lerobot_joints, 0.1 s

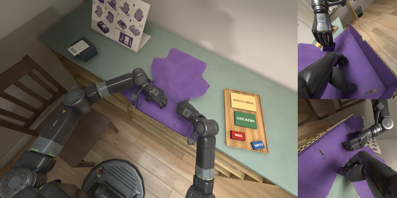R joints 70 25 -38 79 69 -70 -71, 673 -113 859, 59 1 -81, -2 100 0, 0, tips 14 39 124, 21 52 125, 4 52 125, -12 52 122, -27 49 109. L joints 90 19 -74 57 104 -70 -52, 629 46 817, 1 -1 -100, -12 99 -1, 77, tips 15 0 124, 21 -92 126, 4 -92 125, -12 -94 121, -28 -95 107. Torso joints 173. Base. Camera 319 -62 1602, 37 18 -91, 54 -84 5
{"right_j1.pos": 69.7, "right_j2.pos": 25.2, "right_j3.pos": -38.4, "right_j4.pos": 79.1, "right_j5.pos": 69.3, "right_j6.pos": -69.5, "right_j7.pos": -71.2, "right_grip.pos": 0, "right_thumb_x.pos": 13.9, "right_thumb_y.pos": 38.7, "right_thumb_z.pos": 124.3, "right_index_x.pos": 20.5, "right_index_y.pos": 51.7, "right_index_z.pos": 125.0, "right_middle_x.pos": 4.2, "right_middle_y.pos": 52.0, "right_middle_z.pos": 124.7, "right_ring_x.pos": -12.3, "right_ring_y.pos": 51.6, "right_ring_z.pos": 121.7, "right_little_x.pos": -27.4, "right_little_y.pos": 49.1, "right_little_z.pos": 109.5, "left_j1.pos": 89.9, "left_j2.pos": 19.3, "left_j3.pos": -74.3, "left_j4.pos": 56.8, "left_j5.pos": 103.6, "left_j6.pos": -69.8, "left_j7.pos": -51.9, "left_grip.pos": 80, "left_thumb_x.pos": 15.5, "left_thumb_y.pos": -0.5, "left_thumb_z.pos": 124.1, "left_index_x.pos": 21.3, "left_index_y.pos": -91.6, "left_index_z.pos": 125.6, "left_middle_x.pos": 4.1, "left_middle_y.pos": -92.4, "left_middle_z.pos": 124.7, "left_ring_x.pos": -12.4, "left_ring_y.pos": -93.9, "left_ring_z.pos": 121.4, "left_little_x.pos": -27.8, "left_little_y.pos": -95.1, "left_little_z.pos": 107.0, "t1.pos": 172.8, "forward.pos": 0.0, "left.pos": 0.0, "turn_left.pos": 0.0}

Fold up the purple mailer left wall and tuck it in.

{"right_j1.pos": 67.3, "right_j2.pos": 26.1, "right_j3.pos": -39.2, "right_j4.pos": 83.7, "right_j5.pos": 65.6, "right_j6.pos": -69.0, "right_j7.pos": -64.9, "right_grip.pos": 0, "right_thumb_x.pos": 19.0, "right_thumb_y.pos": 59.4, "right_thumb_z.pos": 116.2, "right_index_x.pos": 20.5, "right_index_y.pos": 43.9, "right_index_z.pos": 121.4, "right_middle_x.pos": 4.9, "right_middle_y.pos": 48.4, "right_middle_z.pos": 123.0, "right_ring_x.pos": -11.7, "right_ring_y.pos": 47.7, "right_ring_z.pos": 120.3, "right_little_x.pos": -27.4, "right_little_y.pos": 49.0, "right_little_z.pos": 109.4, "left_j1.pos": 89.2, "left_j2.pos": 19.2, "left_j3.pos": -74.7, "left_j4.pos": 56.3, "left_j5.pos": 103.3, "left_j6.pos": -69.6, "left_j7.pos": -52.3, "left_grip.pos": 79, "left_thumb_x.pos": 15.4, "left_thumb_y.pos": -1.5, "left_thumb_z.pos": 124.3, "left_index_x.pos": 20.6, "left_index_y.pos": -92.0, "left_index_z.pos": 125.5, "left_middle_x.pos": 3.9, "left_middle_y.pos": -93.3, "left_middle_z.pos": 125.7, "left_ring_x.pos": -12.4, "left_ring_y.pos": -93.7, "left_ring_z.pos": 121.4, "left_little_x.pos": -27.9, "left_little_y.pos": -95.1, "left_little_z.pos": 107.1, "t1.pos": 171.9, "forward.pos": -0.1, "left.pos": 0.0, "turn_left.pos": 0.0}
